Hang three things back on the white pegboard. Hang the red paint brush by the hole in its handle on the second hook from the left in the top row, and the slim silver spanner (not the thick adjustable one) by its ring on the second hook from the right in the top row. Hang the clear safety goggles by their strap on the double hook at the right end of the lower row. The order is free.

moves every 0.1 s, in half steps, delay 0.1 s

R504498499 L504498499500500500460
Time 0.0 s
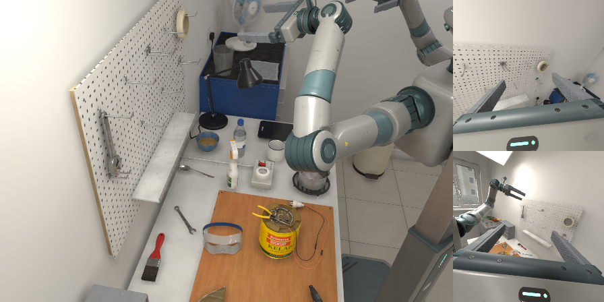C539 R635623637419507441441502581128e742685672 L523606536430529565556467576128e555641430

L497514506496502501460
L488538516487502504460
L476570527473506506460
L467600535456512508463
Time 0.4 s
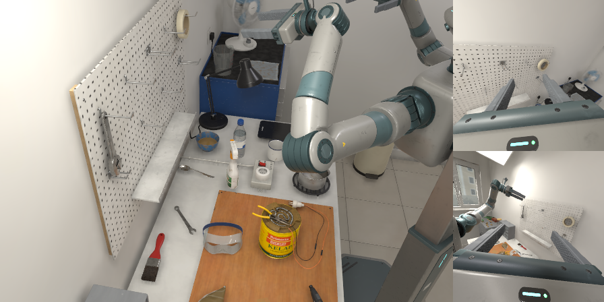C539 R635623637419507441441502581128e742685672 L522609538430531564557471577063e554643431

L465620535444516510500
L466632531440520512500
L472636523439522510500e493502510
L477638516440526509500e501494499
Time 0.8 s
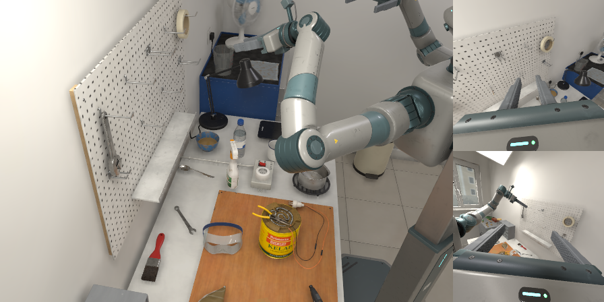C539 R635623637419507441441502581128e742684672 L515630544434547558566499575040e551645435

L480640508442526507500e507484493
L484640501443530506500e503494497
L487642495443530506500e497498506
L489642491445532505500e494500508
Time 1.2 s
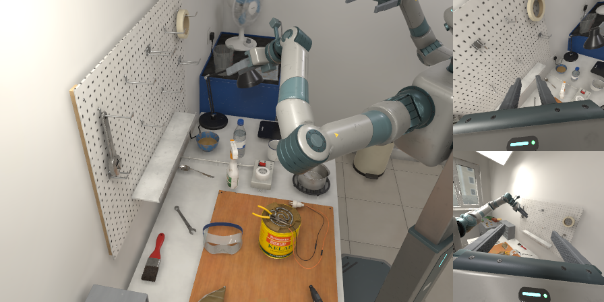C539 R635623637419507441441502581128e742684672 L511655546440563549576527559040e552644434

L489642488446534503500e493502507
L492640483448534502500e490506509
L494640479450536502500e487512518
L494638476452536501500
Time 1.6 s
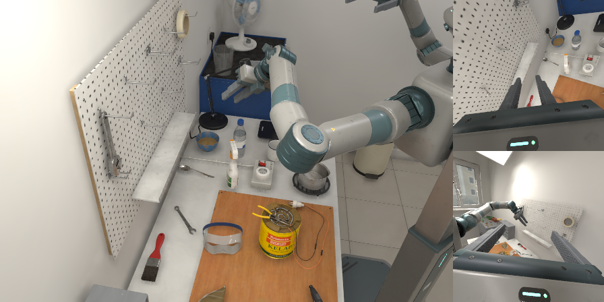C539 R635623637419507441441502581128e742685672 L509680544447576538584544531040e551643435

L494638476453536499500
L491638476455536501500
L491638476455536501500
L490636474456536500500
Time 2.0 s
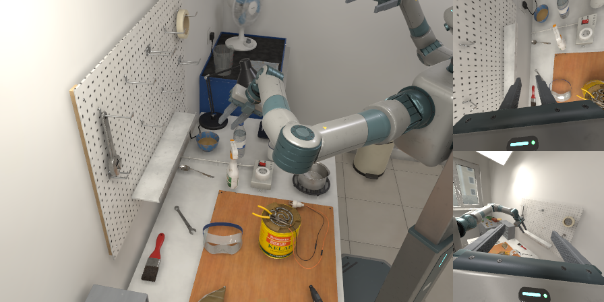C539 R635623637419507441441502581128e742684672 L507704541454585526588548499040e548646437

L490636474458536498500
L490636474459536500500
L490636477459534500500
L491634478459534500500
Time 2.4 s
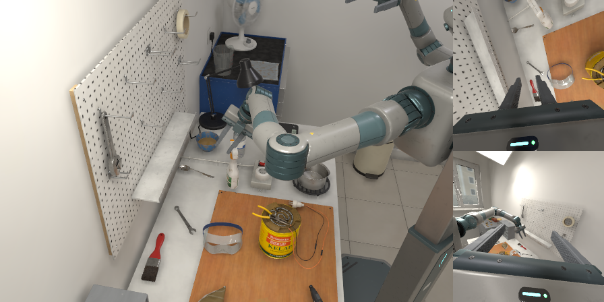C539 R635623637419507441441502581128e742684672 L504728536459590514584544468040e544656442

L492634480460534498500
L492634480462532497500
L494634481463532498500
L495634480463530498500
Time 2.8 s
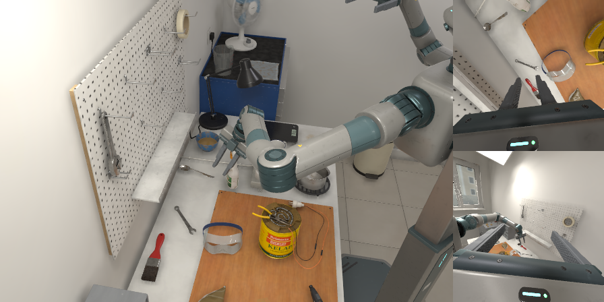C539 R635623637419507441441502581128e742684672 L502752533462592500576532443040e541674449

L495634483465530497500
L495634483463530496500
L494630484466528496500
L492628486469526496500
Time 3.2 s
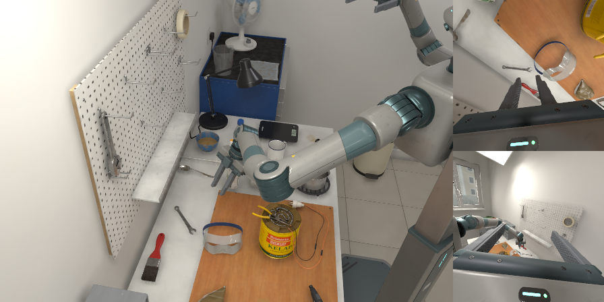C539 R635623637419507441441502581128e742684672 L501776530463592487564515425040e542691457

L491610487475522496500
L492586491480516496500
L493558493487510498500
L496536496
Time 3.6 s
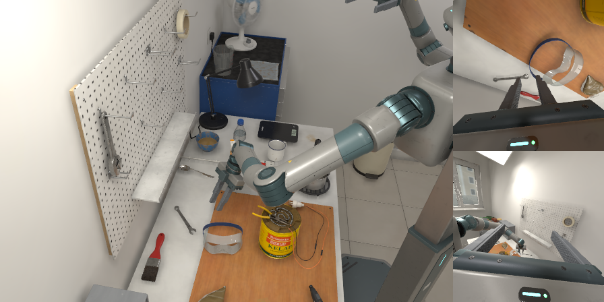C539 R635623637419507441441502581128e742684672 L499795528463590478554501416040e543704465

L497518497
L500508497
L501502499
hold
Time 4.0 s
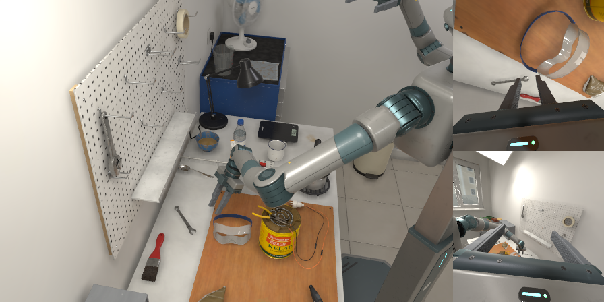C539 R635623637419507441441502581128e742684672 L498799528463590477553500415040e544707467

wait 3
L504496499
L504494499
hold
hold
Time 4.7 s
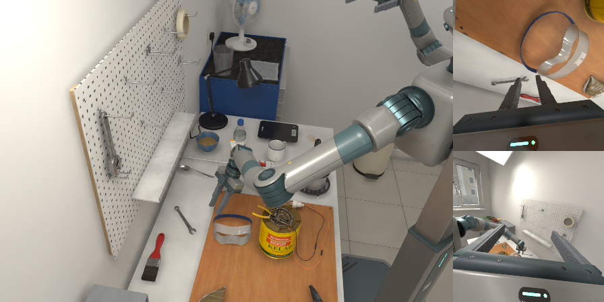C539 R635623637419507441441502581128e742684672 L498799528463590477553500415040e544707467

hold
L515500513500502500500
L530504530500504500500
L549508547500508500500
L556516555499508501500
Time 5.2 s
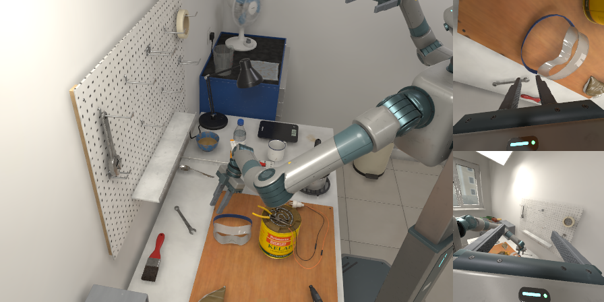C539 R635623637419507441441502581128e742684672 L500799530463590477552500415040e544708468

L537538540
L512562519500504500500
L492572500
L488568492
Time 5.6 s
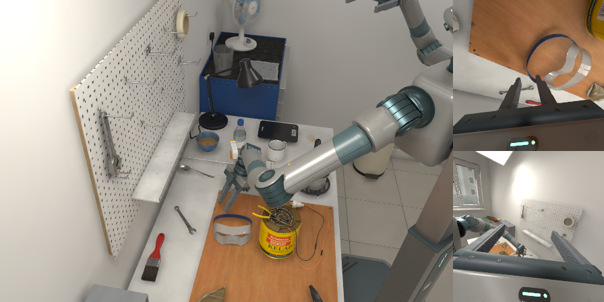C539 R635623637419507441441502581128e742684672 L506805537462590478549500413040e546714473

L490558493501500501500
L493546493
L497536497
L497524497
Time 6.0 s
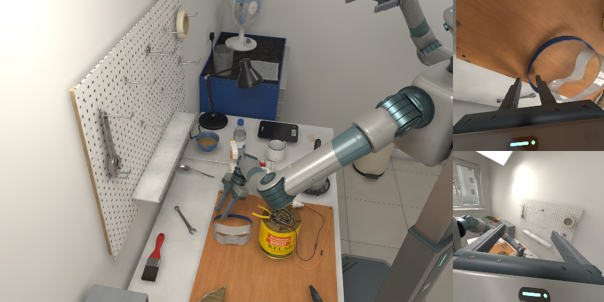C539 R635623637419507441441502581128e742684672 L504816536462590478549500413040e548719476

L499514499
L500504497
hold
hold
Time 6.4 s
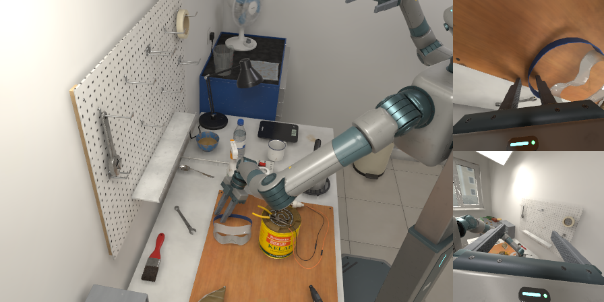C539 R635623637419507441441502581128e742684672 L504820536461590478549500413040e549720477

hold
L503498500500500500460
hold
hold
hold
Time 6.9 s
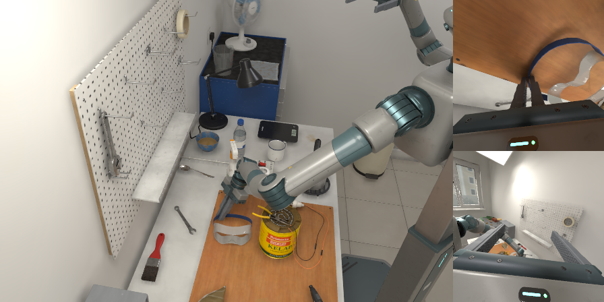C539 R635623637419507441441502581128e742684672 L504820536461590479549500413005e549720477

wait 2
L501484499
L499468499
L479446498506498495500
L456430497512494489500
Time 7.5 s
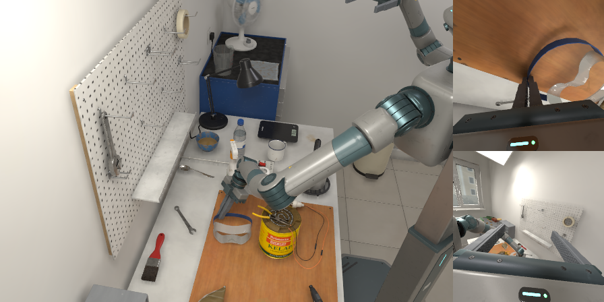C539 R635623637419507441441502581128e742684672 L504818536461590479549501413005e549719476

L441410498519490482500
L436398499525486477500
L445384502529482476500
L457376504531480474500
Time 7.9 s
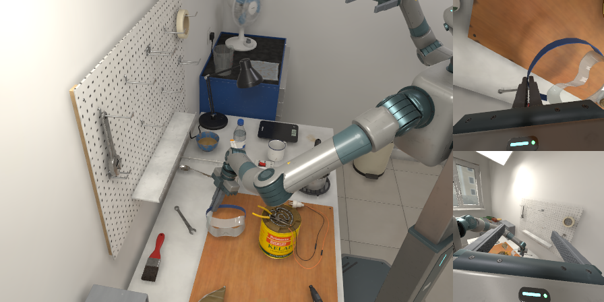C539 R635623637419507441441502581128e742684672 L495804536470594486553504416005e544709471

L471368507529478476500
L481364512529476476500
L494364517528474477500
L502364523528470477500
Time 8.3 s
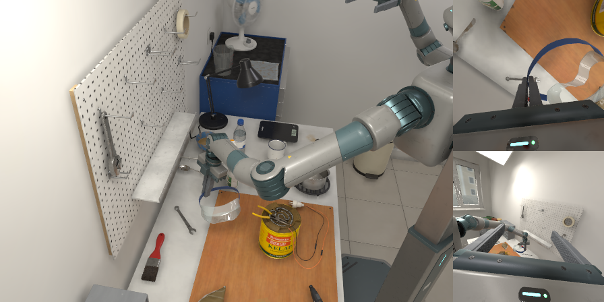C539 R635623637419507441441502581128e742684672 L489783537486599501565510425005e540696464

L510364529526466481500
L517366533526464484500
L525368542523462490500
L528370548521458494500e498472489
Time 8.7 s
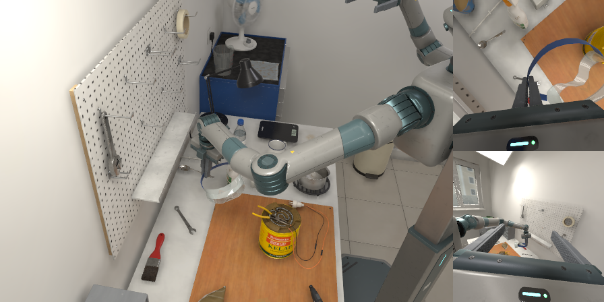C539 R635623637419507441441502581128e742684672 L489760542495599515580513441005e539686460

L532374555520454498500
L533380562520450504500
L535386571516446512500
L536394578515444519500
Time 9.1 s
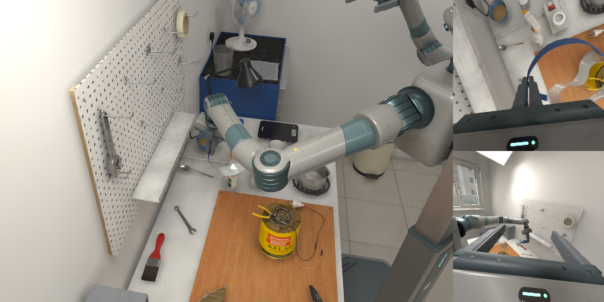C539 R635623637419507441441502581128e742684672 L494738551491596526593518466005e538681457

L536404584513444526500
L532412588511442533500
L529420590510442537500
L524426592510444540500e478544648
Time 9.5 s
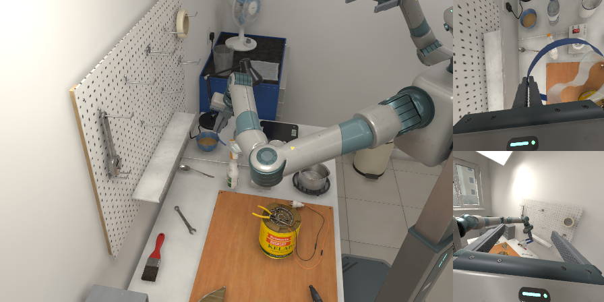C539 R635623637419507441441502581128e742684672 L499722565469591527595533500005e536684466

L520432593508446544500e478516656
L517438590507448546500e481490659
L512448578505456541500e486476641
L507460564504466534500e494470620
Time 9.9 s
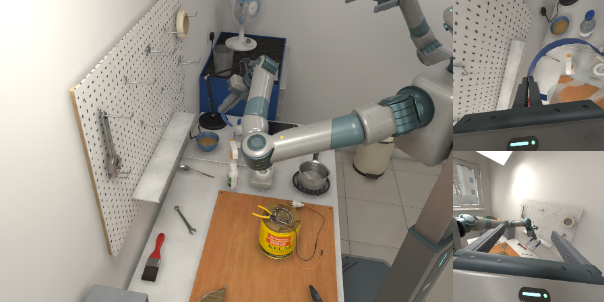C539 R635623637419507441441502581128e742684672 L502710581440578515578554531005e532688492

L505468553502472528500e495458597
L505472550500474527500e493428590
L499472552502474528500e495400592
L495472556502474528500e502382599
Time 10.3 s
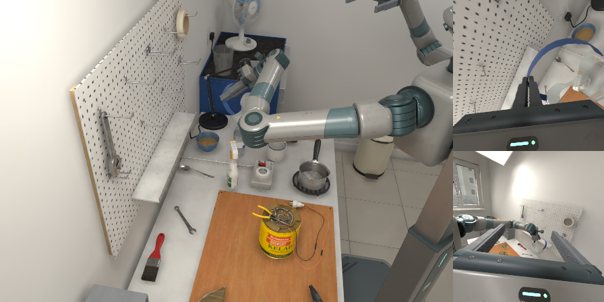C539 R635623637419507441441502581128e742684672 L503705592424565503559567546005e531681510

Re494504500 L492472559500474530500e514384610
Re494502500 L481464571500470533500e531396632
L470456585500468535500e549414648
L451452591502476528500e555418634
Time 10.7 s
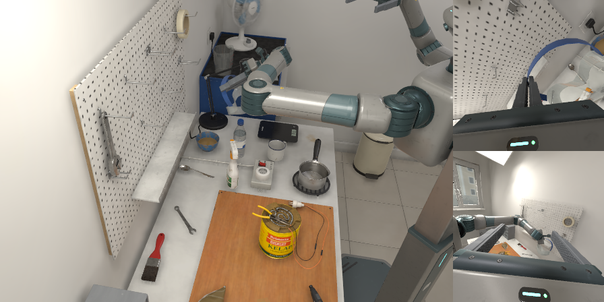C539 R635623637419507441441502581128e742684672 L502700603414549489537576554005e532661529

L440452588e554418606
L436456567e542430570
L444462543e531448545
L459474521e519470526
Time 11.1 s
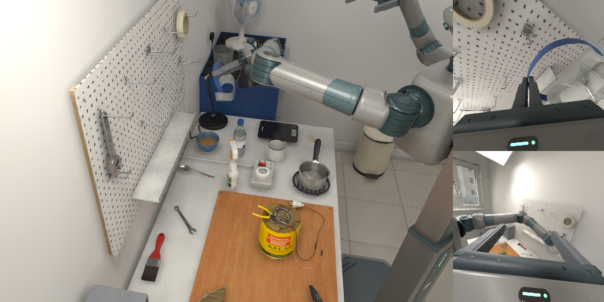C539 R635623638419507441441502581128e742684672 L492692618410538479520580557005e541647549

L474486510
L486494505500502500500
hold
L499498501
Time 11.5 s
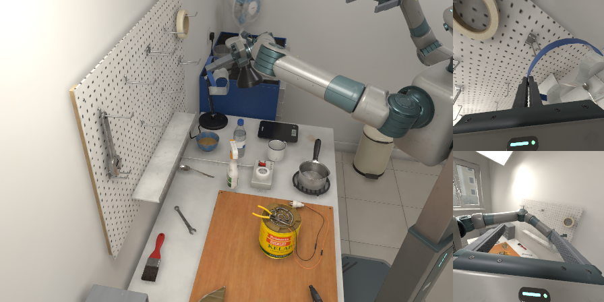C539 R635623637419507441441502581128e742684672 L486689621410538480521579557005e543643551

hold
hold
hold
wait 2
L500498494
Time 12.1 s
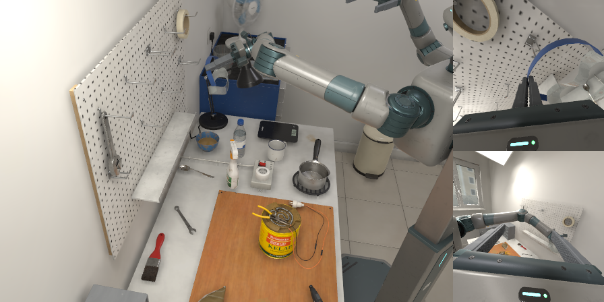C539 R635623637419507441441502581128e742684672 L486689622410538480521580557005e544643552

L499498493
hold
hold
hold
L503498497
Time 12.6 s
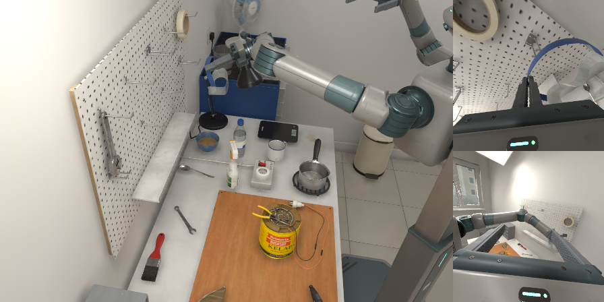C539 R635623637419507441441502581128e742684672 L485689621410538480521580557005e543643551

hold
L492496500500500503500
L464492503501498510500
L439488507501496516500
L426488511502496520500
L427490510502496523500
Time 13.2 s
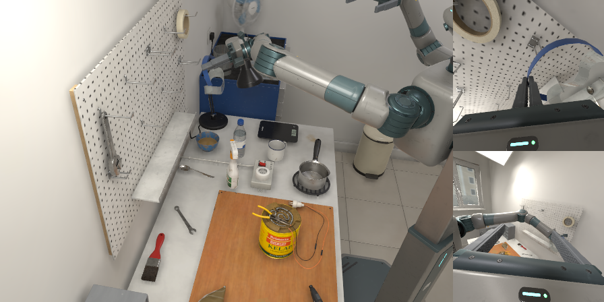C539 R635623637419507441441502581128e742684672 L481688622408534479517580557005e544644553

L437500509502498526500
L452508506502498526500
L470520503502500523500
L486524499503500521500
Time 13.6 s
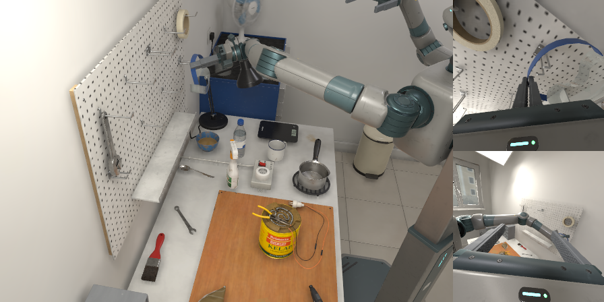C539 R635623638419507441441502581128e742684672 L469688624405521476504581558005e547650558

L494530497503500519500
L497524497504500516500
hold
L500504497
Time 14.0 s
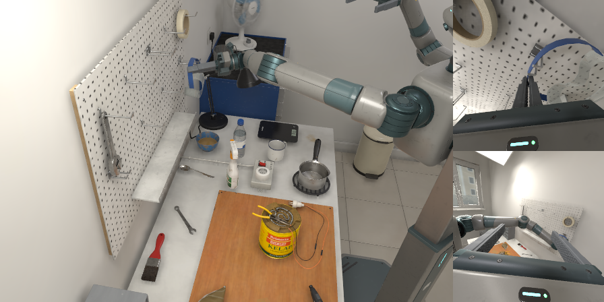C539 R635623637419507441441502581128e742684672 L467693625403510477494580560005e548656561

hold
hold
hold
L502504496499500499540
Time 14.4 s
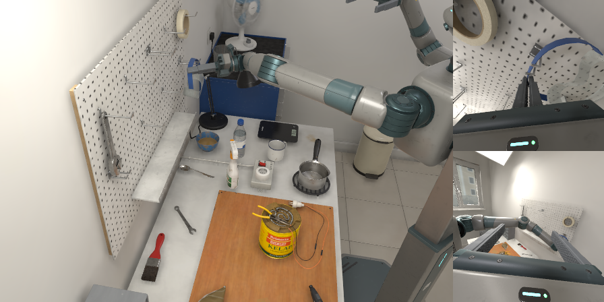C539 R635623637419507441441502581128e742684672 L467693625403509477493579561005e548657561

L502504496499500499540
L500500497499500499527
hold
L509494495
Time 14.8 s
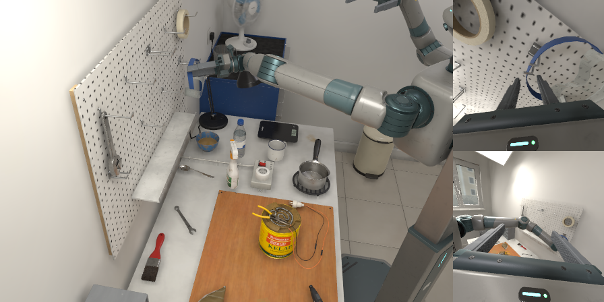C539 R635623638419507441441502581128e742685672 L466694625403509477493580560046e548657561

L524494494501500501500
L546494491
L574496486503502500500
L591500484503508492500e490458480
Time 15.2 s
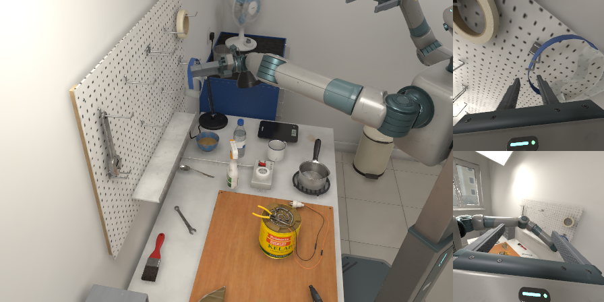C539 R635623637419507441441502581128e742684672 L471693624403509477493579561046e548656560

L595508486507522478500e475436449
L588520484510536464500e461436422
L572534475512542454500
L554550464512544448500
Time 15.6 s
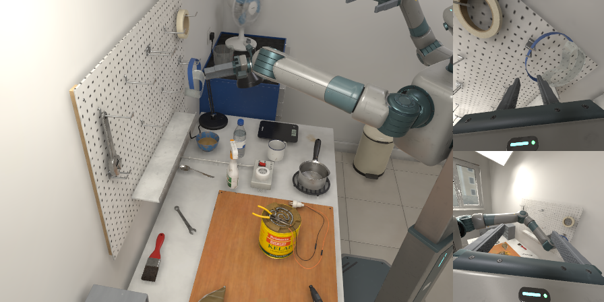C539 R636623638419507441441502581128e742684672 L487695622403523492513576563046e543647552

L537564452511544444500
L525578439511540441500
L513588426511536441500
L505594414509532445500
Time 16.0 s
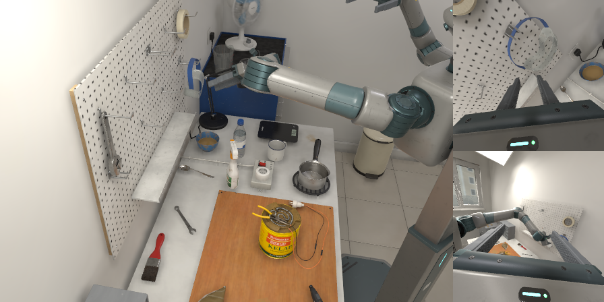C539 R635623637419507441441502581128e742685672 L493707614416552517551562560046e533644527

L498598407509526451500
L493598403509520454500
L489596402509514459500
L484594403507510463500
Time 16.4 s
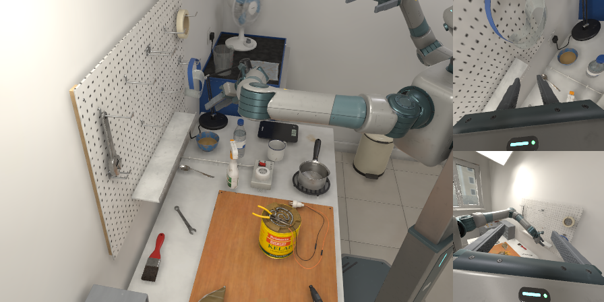C539 R635623637419507441441502581128e742685672 L492724599439572531575540553046e529650498

L481592403507506469500
L480592404507504472500
L479592403507502475500
L479592403507500478500e513524434
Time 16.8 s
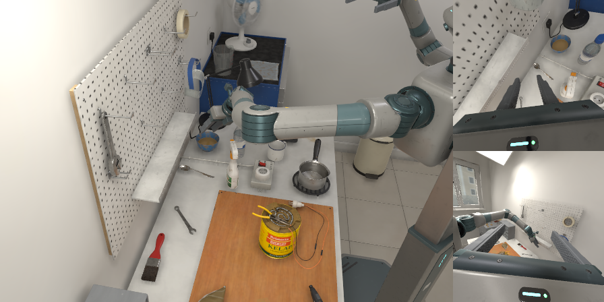C539 R635623637419507441441502581128e742685672 L488741582455581537583523551046e530658479

L477594404508500479500e514520447
L476594406506500480500
L474594407505500482500
L474594410506498483500
